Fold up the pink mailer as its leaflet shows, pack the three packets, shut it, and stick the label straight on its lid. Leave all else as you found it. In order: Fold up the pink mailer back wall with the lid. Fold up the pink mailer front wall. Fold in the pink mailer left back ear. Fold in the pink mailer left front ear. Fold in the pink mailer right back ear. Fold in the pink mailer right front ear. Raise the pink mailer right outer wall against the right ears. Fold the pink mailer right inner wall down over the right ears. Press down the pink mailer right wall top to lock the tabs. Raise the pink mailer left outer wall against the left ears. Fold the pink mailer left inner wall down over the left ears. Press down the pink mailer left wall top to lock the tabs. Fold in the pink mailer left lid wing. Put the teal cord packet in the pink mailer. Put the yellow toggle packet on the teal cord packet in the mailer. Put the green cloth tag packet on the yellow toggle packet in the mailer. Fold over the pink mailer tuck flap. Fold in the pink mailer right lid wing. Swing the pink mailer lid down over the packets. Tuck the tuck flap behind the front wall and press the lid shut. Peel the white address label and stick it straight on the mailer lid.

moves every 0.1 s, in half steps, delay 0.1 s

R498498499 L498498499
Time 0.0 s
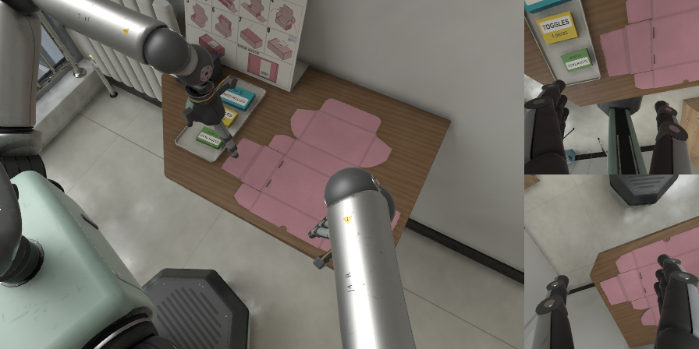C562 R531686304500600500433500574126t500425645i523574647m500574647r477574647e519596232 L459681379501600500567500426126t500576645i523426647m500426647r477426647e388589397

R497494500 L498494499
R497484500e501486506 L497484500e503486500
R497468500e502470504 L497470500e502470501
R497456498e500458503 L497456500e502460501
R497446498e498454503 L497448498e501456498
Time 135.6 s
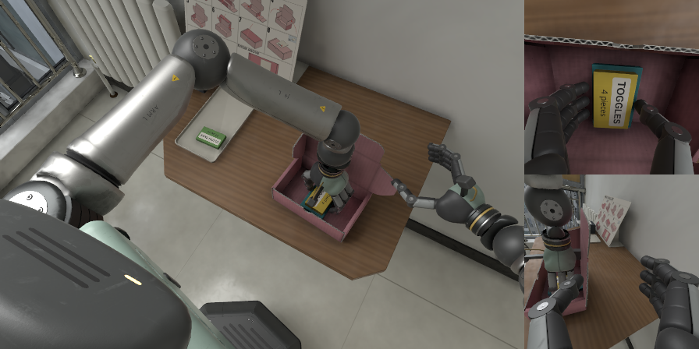C562 R572674344450526583579475556084t500448645i523550647m500550647r477550647e585638210 L528717352499600500420500560067t500544645i523459646m500459647r477459646e465609367

L496468500
L493444499
L475430495
L449428498
L414452505
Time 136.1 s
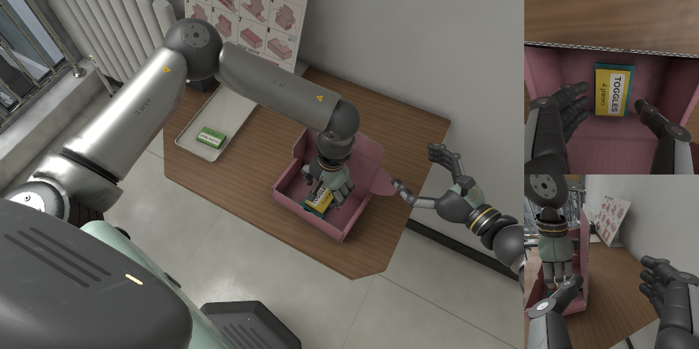C562 R572674344450526583579475556084t500448645i523550647m500550647r477550647e585638210 L525707351500600500420500560067t500544645i523459646m500459647r477459646e461603368

L386476516
L377488528498510501500
L375490543500522500500
L384492554500534500500e384488522
L392494565498546501500e390488512
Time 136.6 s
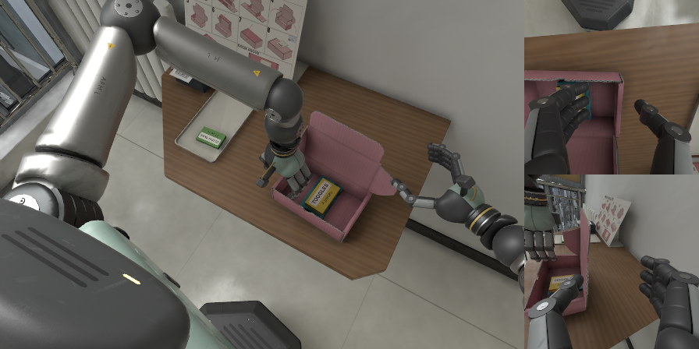C562 R572674344450526583579475556084t500448645i523550647m500550647r477550647e585638210 L494700359500600500427500569067t500544645i523459646m500459647r477459646e427597380

L406500569499556503500e401494506
L414508572501560502500e411502500
L423512571500564500500e423506496
L428512569500564500500
L428514569500564500500
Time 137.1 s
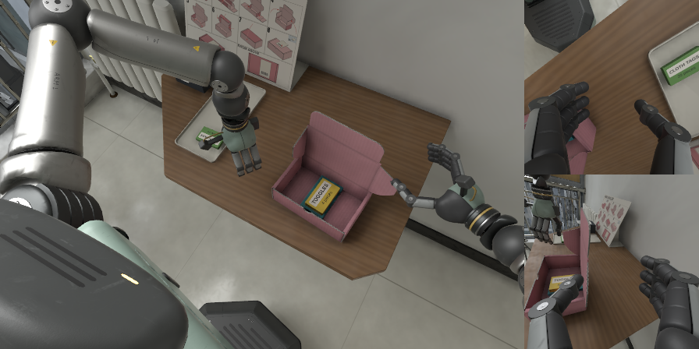C562 R572674344450526583579475556084t500448645i523550647m500550647r477550647e585638210 L472701376500600500468500595067t500544645i523459646m500459647r477459646e406597380

L429514570501566502500e443524492
L431512569500566500500
L430514568500564500500
L440512557502554499500
L452508546503544501500e471518493
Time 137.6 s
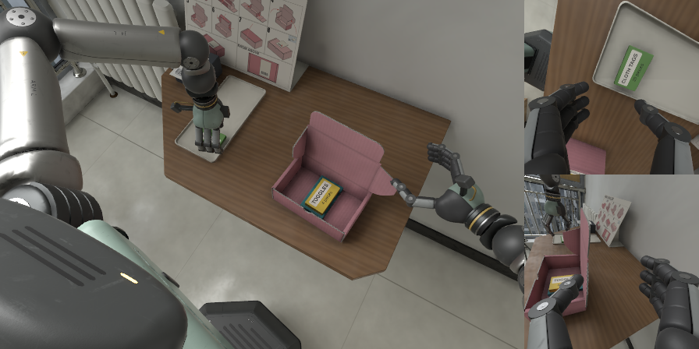C562 R572674344450526583579475556084t500448645i523550647m500550647r477550647e585638210 L453705396500600499526501596067t500544645i523459646m500459647r477459646e389602377

L473502526503526501500
hold
hold
L501498497500500500500
hold
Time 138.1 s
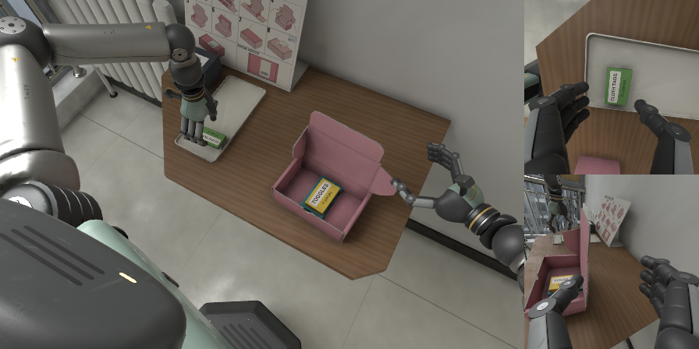C562 R572674344450526583579475556084t500448645i523550647m500550647r477550647e585638210 L446706402500600500546500589067t500544645i523459646m500459647r477459646e385605375

hold
L505522504500502500500t500498500i500502500m500502500r500502500
L508546511500504500500i500501500m500501500r500501500
L507558510500504500500t500494500i500503500m500503500r500503500e525528512
L506556506t500499500i500501500m500501500r500501500e521534509
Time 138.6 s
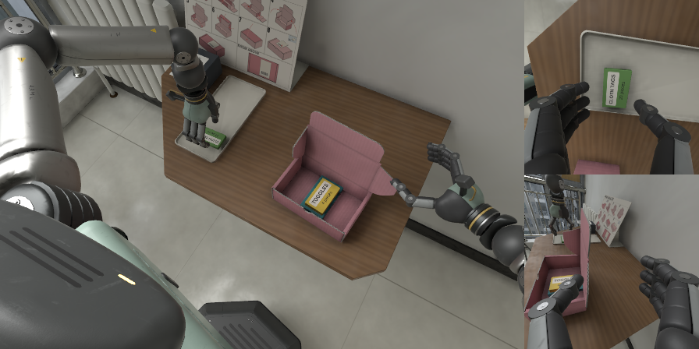C562 R572674344450526583579475556084t500448645i523550647m500550647r477550647e585638210 L448713404500600500548500588065t500542645i523460647m500460647r477460647e389608377

L501544502t500496500i500503500m500503500r500503500e517524507
L499528498t500501500i500501500m500501500r500501500e512512505
L498512496m500499500r500500501e508506502
Lt500501500i500499500m500499500r500499500e504504503
L498508496500502500500
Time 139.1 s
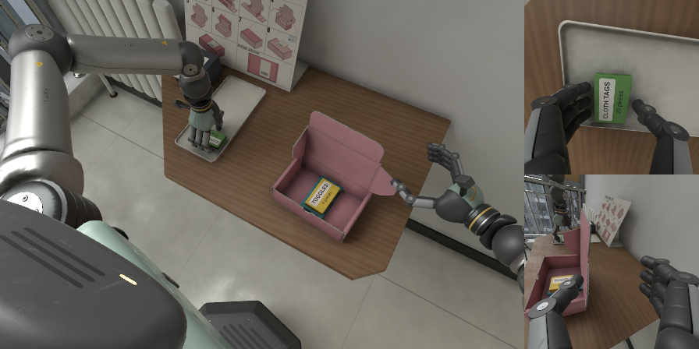C562 R572673344450526583579475556084t500448645i523550647m500550647r477550647e585638210 L448721405500600500548500588061t500540645i523462646m500462646r477462646e390611378

hold
Lt500501500
Lt500499500i500501500m500501500r500501500
L498506496t500495500i500505500m500505500r500505500
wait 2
Lt500495500i500505500m500505500r500505500
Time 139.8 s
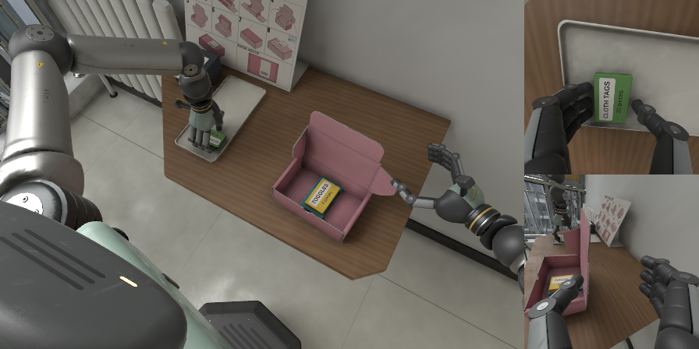C562 R572674344450526583579475556084t500448645i523550647m500550647r477550647e585638210 L448721405500600500549500587057t500539645i523464646m500464646r477465646e391611378

Lt500495500
L496504497t500495500i500505500m500505500r500504500
Lt500495500i500505500m500505500r500504500
Lt500495500r500504500
L496492497t500495500i500505500m500504500r500504500
L496476497t500499500m500504500r500504500
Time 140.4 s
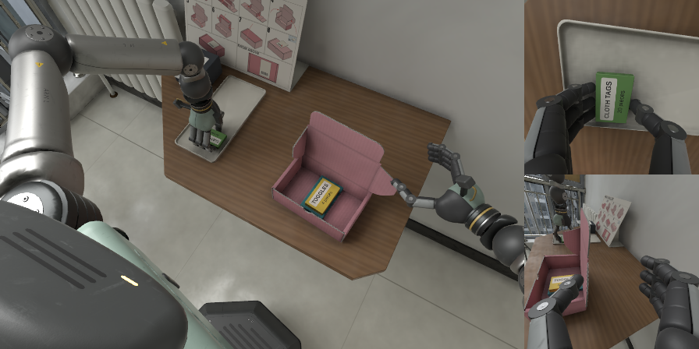C562 R572674344450526583579475556084t500448645i523550647m500550647r477550647e585638210 L448721405500600500549500587048t500535645i523470646m500470646r477470646e390611378

L499458498t500498500i500501500m500501500r500501500
L499452498t500493499i500502500m500502500r500502500
L498470496t500488497i500503499m500503499r500503499
L500488496t500488497i500504499m500504499r500504499
Lt500488498i500506499m500506499r500506499
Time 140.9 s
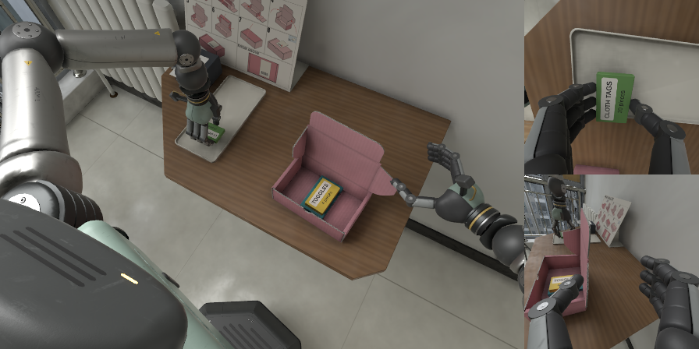C562 R572673344450526583579475556084t500448645i523550647m500550647r477550647e585638210 L448713405500600500549500587046t500534645i523470647m500470646r477470646e387609377

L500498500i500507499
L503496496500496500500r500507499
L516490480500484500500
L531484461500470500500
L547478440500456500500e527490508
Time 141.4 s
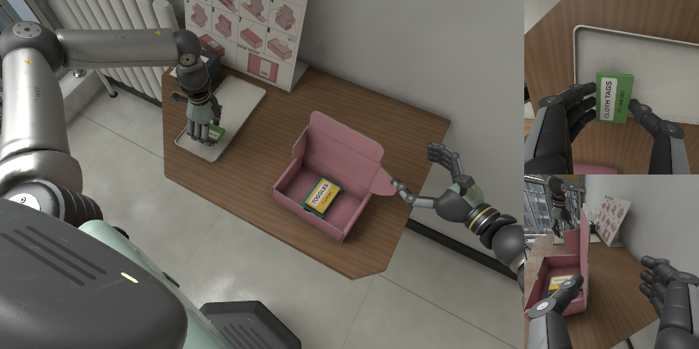C562 R572673344450526583579475556084t500448645i523550647m500550647r477550647e585638210 L449712403500600500545500590045t500533645i523471647m500471646r477471646e388609377

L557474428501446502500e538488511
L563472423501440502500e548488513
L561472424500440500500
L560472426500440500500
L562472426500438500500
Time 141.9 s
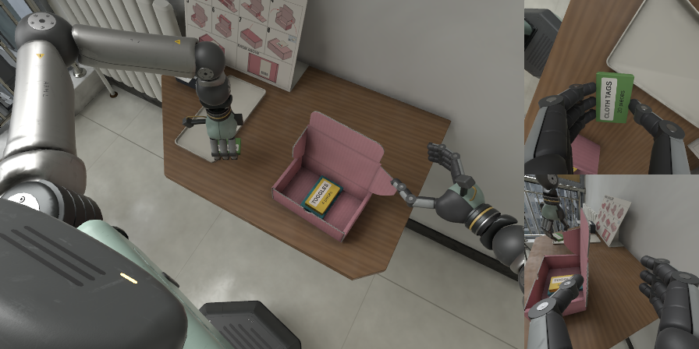C562 R572674344450526583579475556084t500448645i523550647m500550647r477550647e585638210 L465706385500600500497500600045t500533645i523471647m500471646r477471646e397606379

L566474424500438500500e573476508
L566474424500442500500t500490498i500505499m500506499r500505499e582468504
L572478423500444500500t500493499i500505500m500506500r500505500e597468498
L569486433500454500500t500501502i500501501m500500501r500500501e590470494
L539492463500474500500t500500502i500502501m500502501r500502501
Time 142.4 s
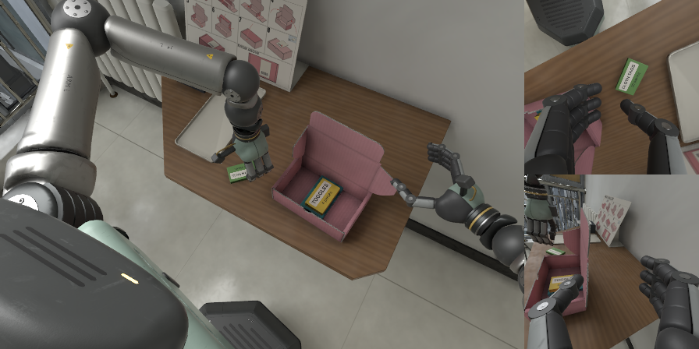C562 R572674344450526583579475556084t500448645i523550647m500550647r477550647e585638210 L483699365500600501445499584025t500521643i523478645m500478645r477478645e417600381

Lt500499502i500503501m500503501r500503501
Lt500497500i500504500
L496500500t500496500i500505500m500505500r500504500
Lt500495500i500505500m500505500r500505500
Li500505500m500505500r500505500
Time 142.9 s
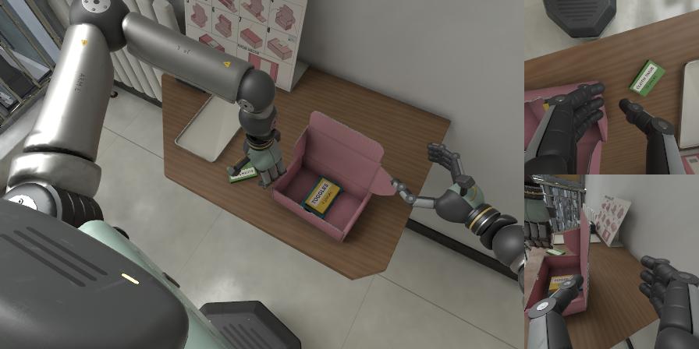C562 R572673344450526583579475556084t500448645i523550647m500550647r477550647e585638210 L488698360500600500436499577020t500520645i523482646m500482647r477481647e424598380

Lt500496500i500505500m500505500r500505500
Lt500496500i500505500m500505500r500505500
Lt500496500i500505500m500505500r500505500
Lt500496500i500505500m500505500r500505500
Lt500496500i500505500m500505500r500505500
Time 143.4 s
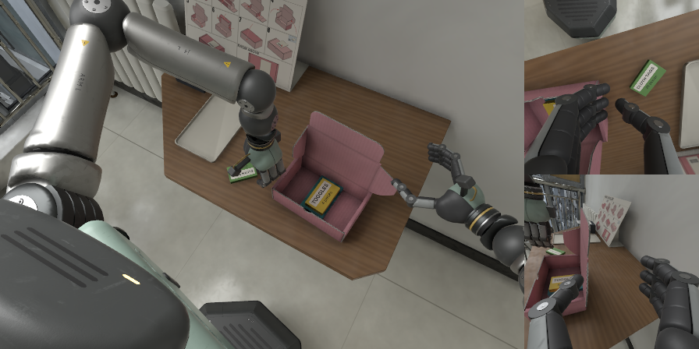C562 R572674344450526583579475556084t500448645i523550647m500550647r477550647e585638210 L488698360500600500436499577006t500513645i523490647m500490647r477489647e424598380

Lt500496500i500505500m500505500r500505500
L492502502500504500500t500502500i500496500m500496500r500496500
L475508513500516500500t500507500i500491500m500491500r500491500
L457518526500530500500t500511500i500487500m500487500r500488500
L440526537499540498500t500512500i500487500m500487500r500487500
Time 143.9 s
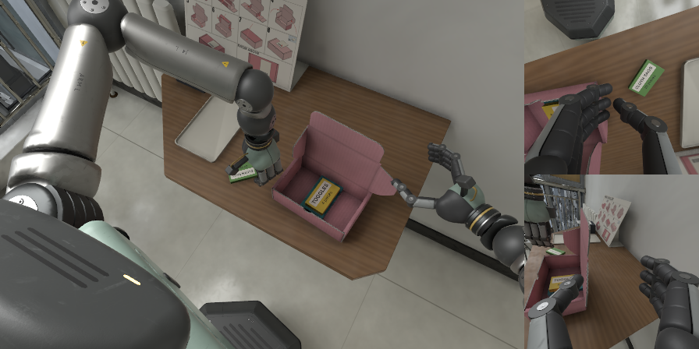C562 R572674344450526583579475556084t500448645i523550647m500550647r477550647e585638210 L486699362499600500440499580005t500513645i523490647m500490647r477489647e422598380

L432530543499546498500t500513500i500487500m500488500r500488500
L440526540500542500500t500513500i500488500m500488500r500488500
L453518527500532500500t500513500i500488500m500488500r500488500
L477508512500516500500t500513500i500488500m500488500r500488500e481500499
Lt500511500i500490500m500490500r500489500e502494499
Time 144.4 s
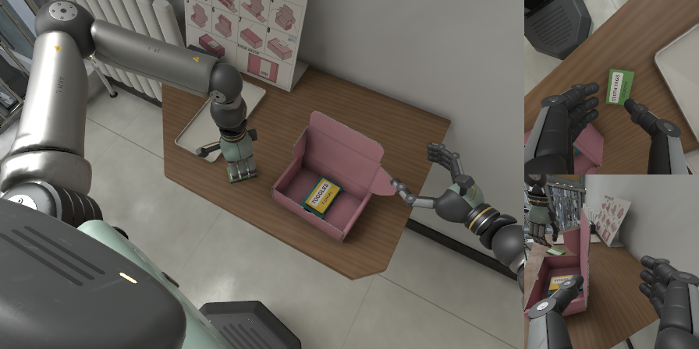C562 R572673344450526583579475556084t500448645i523550647m500550647r477550647e585638210 L471706371500600500472500596041t500530645i523471647m500471647r477472647e406602380

Li500493500m500493500r500493500
L499498498
L498504501500502500500
L502526508497504499500
L508548514495504498500
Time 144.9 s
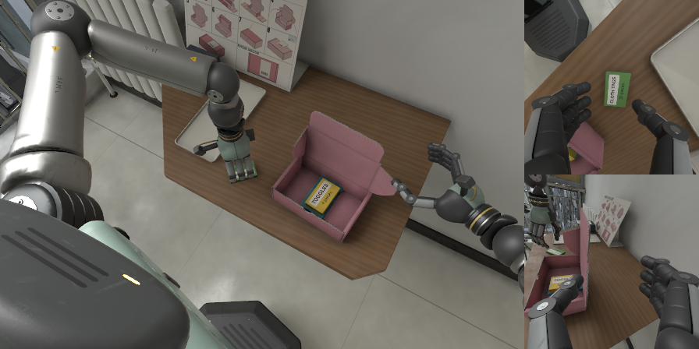C562 R572674344450526583579475556084t500448645i523550647m500550647r477550647e585638210 L471707372500600500475500597061t500540645i523462647m500462647r477461647e405602380

L508560511
L504558507499502498500e514542504
L499546503e508538502
L497530499e504528500
Le504512500
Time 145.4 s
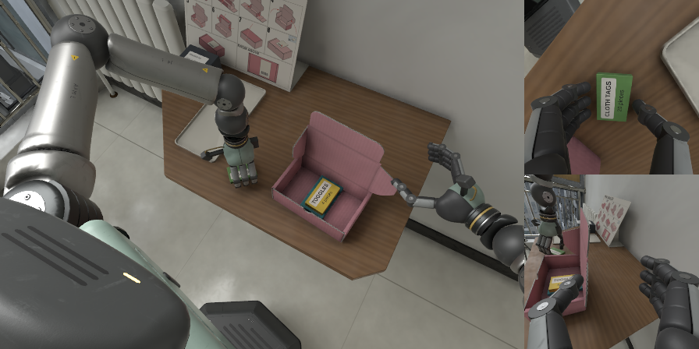C562 R572674344450526583579475556084t500448645i523550647m500550647r477550647e585638210 L472721375501600497478503597061t500540645i523461647m500461647r477461647e409611381

L498510496
hold
L499508498496500500500
Lt500500501
hold
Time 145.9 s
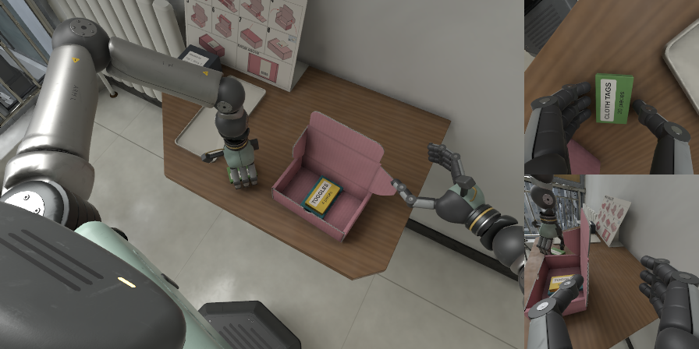C562 R572674344450526583579475556084t500448645i523550647m500550647r477550647e585638210 L472722375501600498477502597062t500541644i523461647m500461647r477461647e409612381

Lt500498501i500502500m500502500r500502500
Lt500495501i500505500m500505500r500505500
hold
Lt500495500i500505500m500505500r500505500
Lt500495500i500505500m500505500r500505500
Li500505500m500505500r500505500
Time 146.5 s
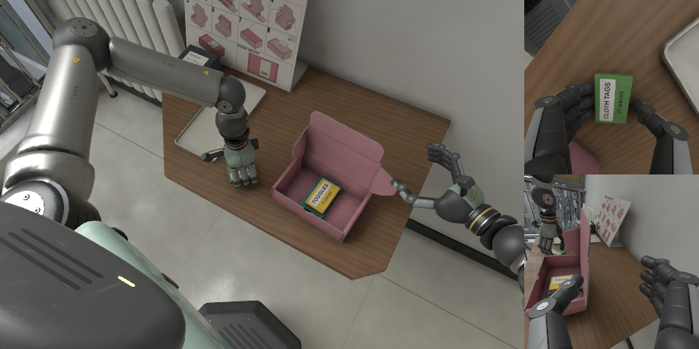C562 R572673344450526583579475556084t500448645i523550647m500550647r477550647e585638210 L472722375501600499477501597057t500539645i523466647m500465647r477465647e409612381

Li500505500m500505500r500505500
Lt500495500i500505500m500505500r500505500
Li500505500m500506500r500505500
Li500505500m500506500r500505500
Lt500499500i500505500m500506500r500505500
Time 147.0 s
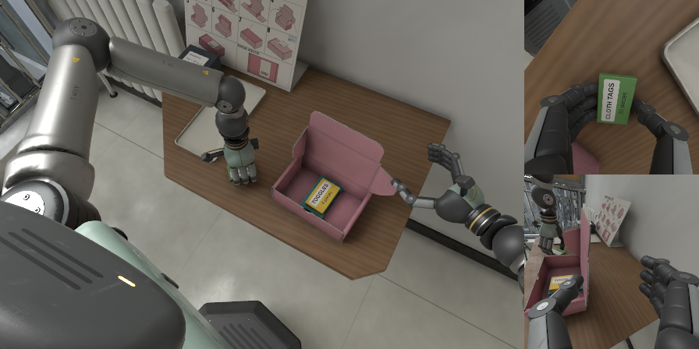C562 R572673344450526583579475556084t500448645i523550647m500550647r477550647e585638210 L472722375501600499477502597050t500539645i523473647m500471647r477472647e409612381

Li500506500m500506500r500506500
Lt500499500i500500499m500506500
Lt500499501m500506500r500506500
Lt500499500i500501499m500501499r500501499
Lt500495500i500504500m500502499r500502499
Lt500491500i500506500m500503499r500503499
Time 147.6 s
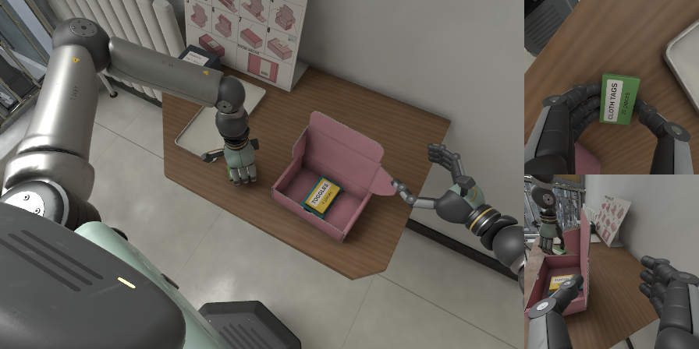C562 R572673344450526583579475556084t500448645i523550647m500550647r477550647e585638210 L472722375501600498477502597047t500541645i523476646m500476647r477476647e409612381

Lt500490499m500505499r500505499
Li500505499
Lm500505499
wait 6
L499506498
L499500498
L498492496
L498478496
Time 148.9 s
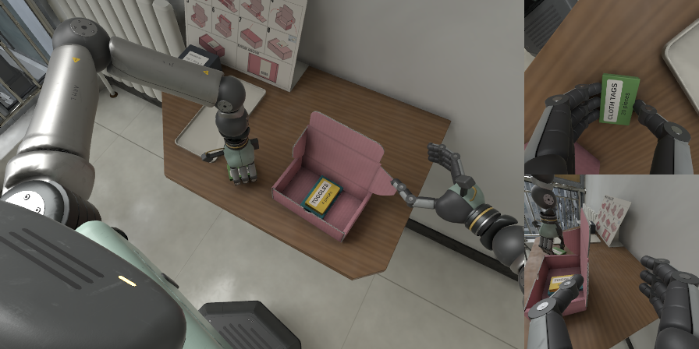C562 R572674344450526583579475556084t500448645i523550647m500550647r477550647e585638210 L472722375501600498477503597045t500540644i523478647m500477647r477476647e409611381

L499468498
hold
L498492496
hold
L500498500
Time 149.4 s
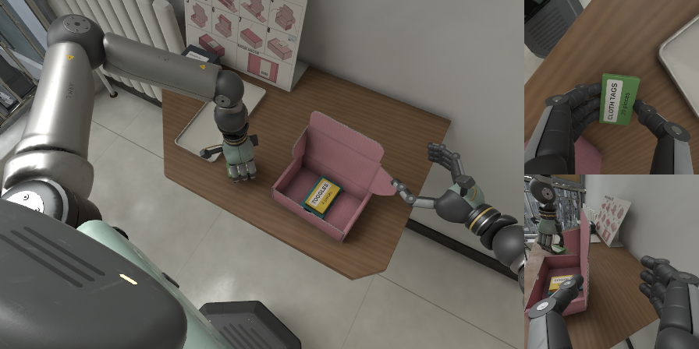C562 R572673344450526583579475556084t500448645i523550647m500550647r477550647e585638210 L472717375501600497478503597045t500540644i523478647m500477647r477476647e407610381

hold
Li500506498
hold
L498498501
hold
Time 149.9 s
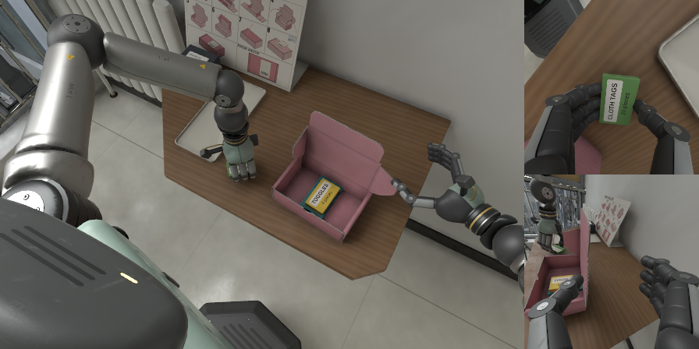C562 R572673344450526583579475556084t500448645i523550647m500550647r477550647e585638210 L472717375501600497478504597045t500540644i523478646m500477647r477476647e407610381

hold
L501496497500498500500
L506478490500486500500
L513456482500474500500
L519442476500466500500
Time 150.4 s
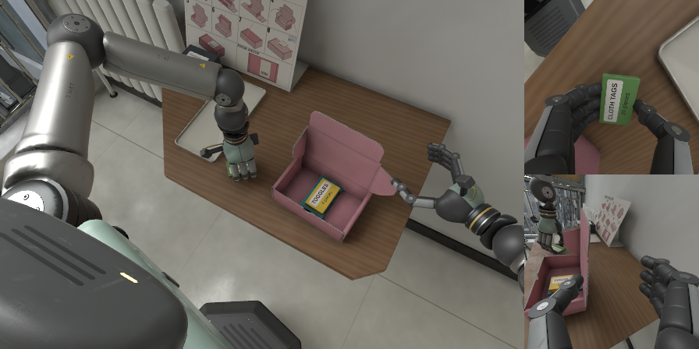C562 R572674344450526583579475556084t500448645i523550647m500550647r477550647e585638210 L473716374501600496473504596045t500540644i523478646m500477647r477476647e407609381

L524436469501460502500
L536440462501458502500e538472500
R499498498 L549454455500462500500e550474500
L562472451500468500500
L569488447500472500500
